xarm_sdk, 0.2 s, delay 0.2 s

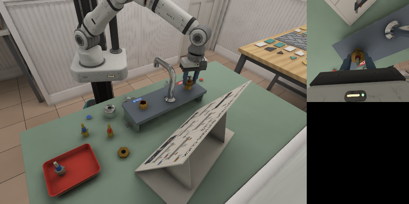R 468 504 935, 0 0 -100, 7 -100 0, 39. Camera 1096 201 1414, -72 15 -68, 16 99 5
arm.set_servo_cartesian([468.0, 504.0, 934.5, 179.8, 0.1, 3.8])
arm.set_gripper_position(303)

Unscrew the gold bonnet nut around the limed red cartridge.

arm.set_servo_cartesian([468.0, 504.2, 936.4, 179.8, 0.1, 36.0])
arm.set_gripper_position(230)
